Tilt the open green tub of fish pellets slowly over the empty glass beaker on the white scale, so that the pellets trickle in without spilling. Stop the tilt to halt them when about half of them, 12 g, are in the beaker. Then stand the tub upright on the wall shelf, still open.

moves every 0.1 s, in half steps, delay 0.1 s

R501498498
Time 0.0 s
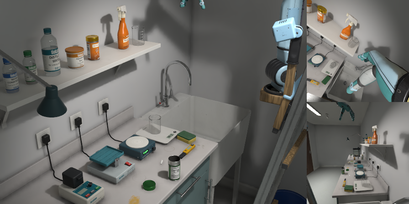C525 R545579711500600500417500556096t515488623i521606624m504606625r487607622l472604602e662554695

R497510497t500503501i500497501m500496500r500496500l500497501
R489528495496500501500t500505501i500495501m500495500r500495500l500497502
R479556492493498504500m500495500r500495500
R472580488488498507500t500503501i500497500m500499500r500497500l500499501
R466600482483496508500t500509502i500496501m500498500l500498501
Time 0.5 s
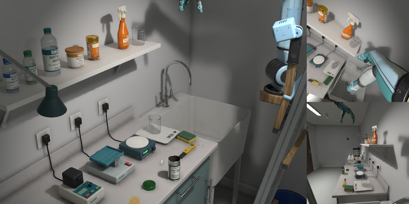C525 R543585710499600497417500555093t515493624i521600625m504601625r488601622l472602604e662554695

R463610477481496509500t500501500i500499500l500499500
R462616474478496510500t500505501i500497501l500499501
R465616471476494512500t500509501i500495501m500497500
R468616468473494513500t500498499i500501499m500499500l501498501
R468616466473494513500i500503499l501500500
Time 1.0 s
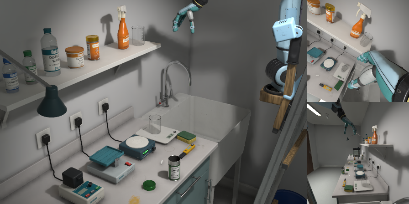C525 R534610705492598481414503551080t515502626i521595627m504599625r488600622l472600605e659554695

R469618462471494515500m500501500
R470618460471494515500l500501500
R474608461471494515500
R479594465474496511500
R482582470478496510500
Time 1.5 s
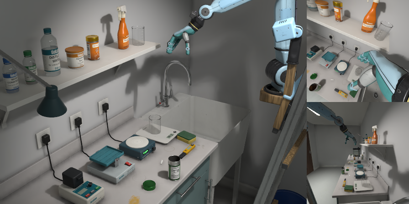C525 R527635695484590460411505546090t515495624i521599625m504599625r488600622l473599605e651554694

R484576470478496510500
R485572471480496511500
R488570470480496511500e447510518
R488570468480496511500e443512525
R488574468478496510500
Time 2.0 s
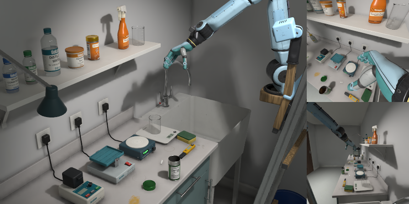C525 R524651688480582446410505542090t515495624i521599625m504599625r488600622l473599605e639556694

R487578465476496510500
R486582461474496511500
R484594454471494515500
R485606450470494516500
R486612446470494516500
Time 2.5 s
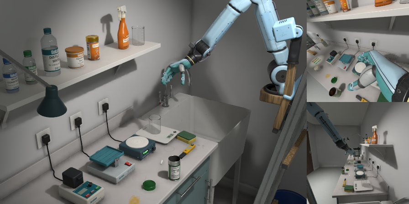C525 R520670679476568430407506537090t515495624i521599625m504599625r488600622l473599605e622561698

R489614443468496516500
R492614440468494516500
R495614436468494516500
R498612435469494514500
R502610434471494513500
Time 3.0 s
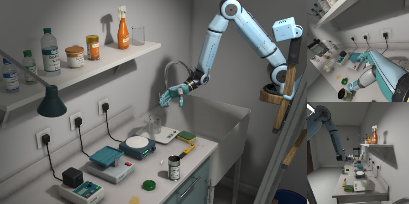C525 R518695665473547416405503532090t515495624i521599625m504599625r488600622l473599605e591580700

R505610433473494513500
R510610430476496512500
R514608429476496510500
R518604428481496507500
R522596429
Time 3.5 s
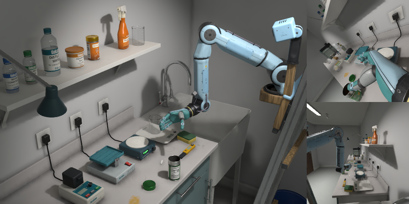C525 R519718650474527407404501528090t515495624i521599625m504599625r488600622l473599605e566610699

R526586432
R527572441
R525558455
R523542465
R517528478
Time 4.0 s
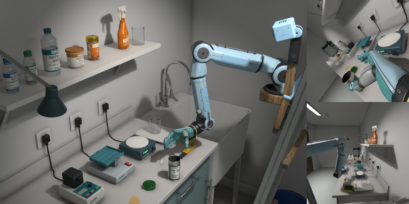C525 R524736637474524406404500527090t515495624i521599625m504599625r488600622l473599605e558632692

R510514486
hold
hold
hold
hold
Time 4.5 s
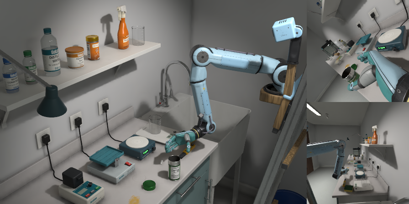C525 R526739634474524407404500527090t515495624i521599625m504599625r488600622l473599605e556636690

hold
hold
R504496501
hold
hold
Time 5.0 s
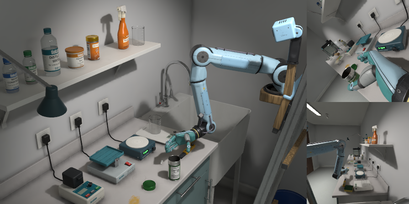C525 R526738634474524407404500527090t515495624i521599625m504599625r488600622l473599605e556636690

hold
R497510482t500502500i500498500m500499500r500499500l500498501
R493522465t500506500i500495500m500495500r500495500l500496502
R489536445i500495500l500496502
R487542438t500505500i500495500m500495500r500495500l500497501
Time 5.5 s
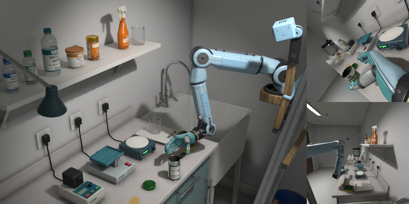C525 R525741631474524406404500527082t515499624i521596625m504596625r488597622l473596607e556638688

R487542438t500504500i500498500m500499500r500496500
R488536447t500514501i500493501m500496500
R491526458t500501500i500499500m500499500
R496520472t500497500m500498500r500499500
R499510483
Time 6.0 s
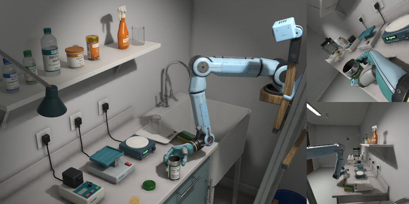C525 R522749619474524406404500527069t515507625i521590626m504592625r488593622l473594607e555647681

hold
hold
hold
Rt500501500i500498500m500498500r500498500l500493502
Rt500504500i500495500m500495500r500495500l500489502
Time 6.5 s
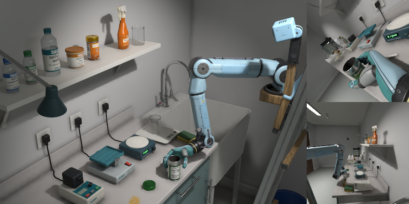C525 R522750617474524407404500527074t515502625i521591625m504591625r488592622l473593607e555649679

Rt500508500i500492500m500492500r500492500l500487501
Rt500510500i500490500m500490500r500490500l500489500
Rt500511500i500489500m500489500r500489500l500490500
Rt500510500i500489500m500489500r500489500l500495500
Rt500499500i500500499m500501500r500495500l500501500
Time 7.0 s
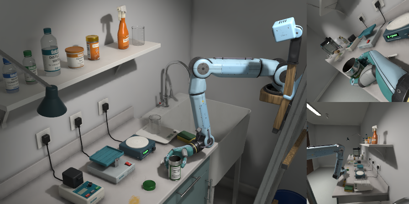C525 R522750617474524407404500527053t515511625i521580626m504580626r488579622l473575609e555649679

Rt500508499i500499499m500501499r500499500
Rt501518498i500496499m500499499r500499500l500503500
Rt501522497i500491500m500495499
hold
Rt500521497i500487499m500492499r500497499l500498500
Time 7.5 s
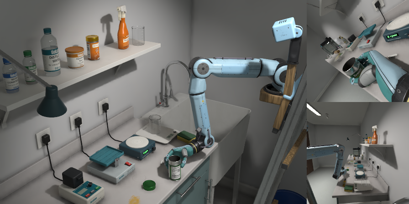C525 R522750617474524407404500527052t516513624i521580625m504580625r488578622l473577609e555649679

hold
Rl500498500
hold
hold
R501480504
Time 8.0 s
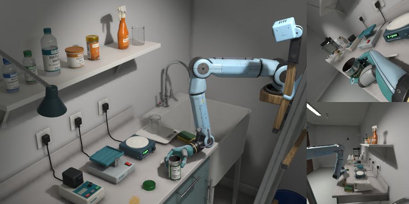C525 R522750617474524407404500527051t516513625i521579626m504579625r487578621l472575609e555649679

R499458510
R496432528
R495418546502500499500
R492416573509500492500t499521496
R489420590519498485500
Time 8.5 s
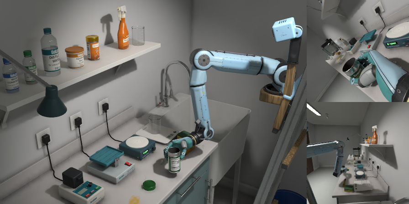C525 R521739623474525407404501527051t516513625i521579626m504579625r487578621l472575609e556639682

R487432602526496476500
R487442604531494473500
R486452606531496471500
R484458606531496471500
R484464608532496470500
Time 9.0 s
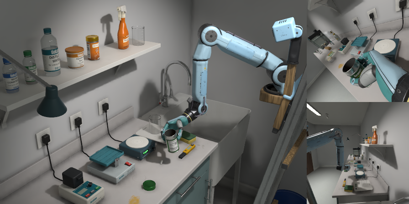C525 R518727645483547413404513526051t515513624i521579626m504579626r487578621l472575609e566611693

R484468608532494470500
R483474612533494472500
R483476612533494472500
R483482612531496473500
R484484608529496473500
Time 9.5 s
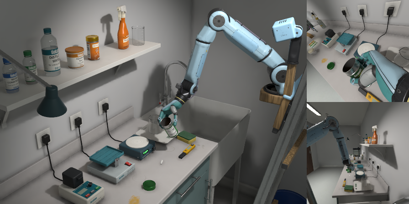C525 R515722670500568427408528527051t515513624i521579626m504579626r487578621l472575609e577594702

R484488606527496477500e525484551
R483490603527496479500e510490501
R483492603524496480500e496496457
R484494606525496478500e483506437
R484496614526496476500
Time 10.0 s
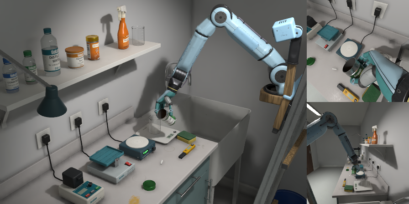C525 R511720694514580442413538531051t514513624i521579626m504579626r487578621l472575609e581590708

R484500620525498478500t502521497i499488498
R485504618523498479500
R485504616520498483500
R486506606517498484500
R488506592514498487500
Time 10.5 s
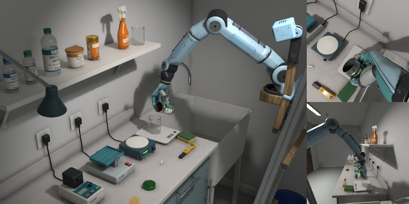C525 R508721721528585456419545536051t515513624i521579625m504579626r487577621l472575609e575596700

R491506576511498491500
R494504559
R497502541503498497500e488520507
R498500520502500499500e493512502
Re497506497
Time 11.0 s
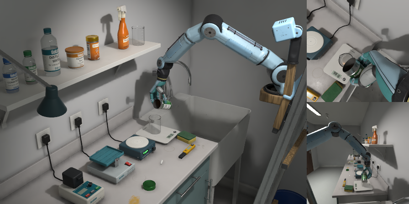C525 R506722735534586462421548538051t515513624i521579625m504579626r487577621l472575609e571603703

hold
hold
hold
Rt500521496r501498500
hold
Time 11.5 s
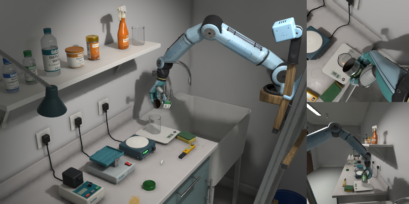C525 R506723736534586462421548539051t515513624i521579625m504579626r487577621l472575609e570604703

R503498497
hold
hold
hold
R501498498503500497500
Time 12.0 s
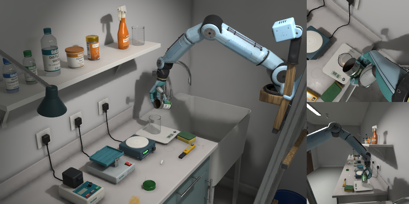C525 R506723735534586462421548539051t515513624i521579625m504579626r488578622l472575609e570604703

R501500498508500494500
R497504495514498487500
R498508493519498485500
R496512493521496483500
R496516493524496482500
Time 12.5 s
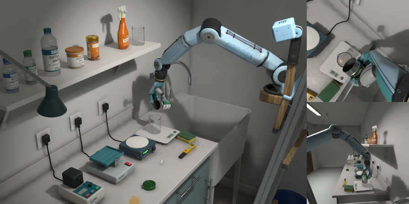C525 R505724735540586470425550542051t515513624i521579625m504579626r488578622l472575609e568607697

R496516493524496482500
R495516490524498482500
R495514490524498482500
R495514490524498482500
R495508490524498482500
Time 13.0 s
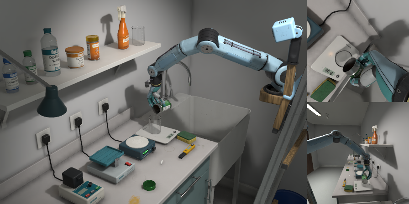C525 R504728734552584486431552550051t515513624i521579625m504579626r488578622l472575609e564617684

R496502491522498481500
R496496491521500483500e489550451
R496494493521500483500
R496492493519500485500
R496494493518500487500
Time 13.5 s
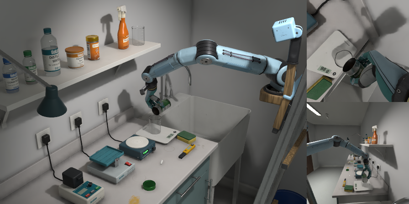C525 R503728732563577500437552558051t515513624i521579625m504579626r488578622l472575609e561628673

R497494495516500488500
R498494493513500489500
R497494495511500491500
R499496496509500492500
R499498496508498494500
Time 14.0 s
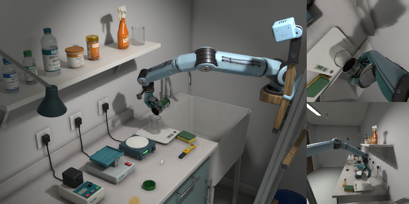C525 R502727731570571508442550564051t515513624i521579625m504579626r488578622l472575609e560635669

hold
R501496498
R502496501501500498500
Rt501521497m501492498r500498500
hold
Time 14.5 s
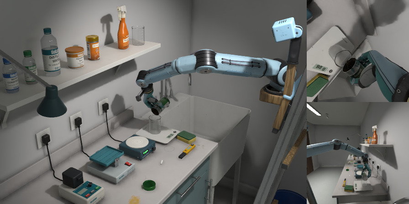C525 R502727731571569510442550565051t515513624i521579625m504579626r488578622l472575609e559637668

hold
R502498499501500502500
R502496494510496509500
R502492492519492514500
R500492492519492514500
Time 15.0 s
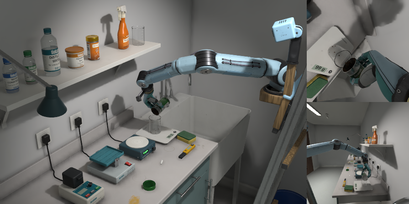C525 R502727731570571513441546566051t515513624i521579625m505579625r488578622l472575609e560637666

hold
hold
hold
hold
hold
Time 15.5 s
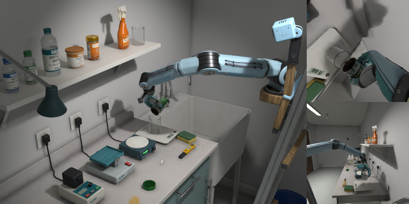C525 R502726731566573520437539567051t515513624i521579625m505579625r488577622l472575609e562637660

R505496497508496509500
R505496495516492517500
R506494493516490517500
R503496497510494509500
R502496501
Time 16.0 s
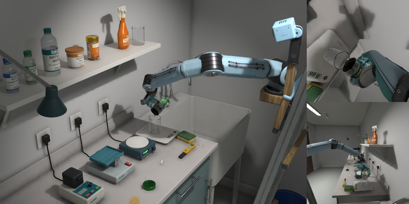C525 R502726730559576528431529567051t515513624i521579625m505579625r488577622l472575609e564636653

hold
hold
hold
R504498499508496509500
R505498497514492516500
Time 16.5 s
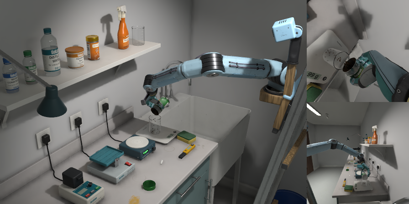C525 R502726730558576529431528567051t515513624i521579625m505579625r488577622l472575609e565636652

R505498495514492516500
hold
R504498501503498503500
hold
R504498501
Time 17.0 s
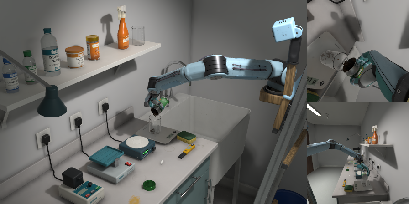C525 R502726730551578536426518565051t515513624i521579625m505579625r488577622l472575609e568637646

hold
R502496501505496505500
R504496499512492516500
R505496497515490519500
hold
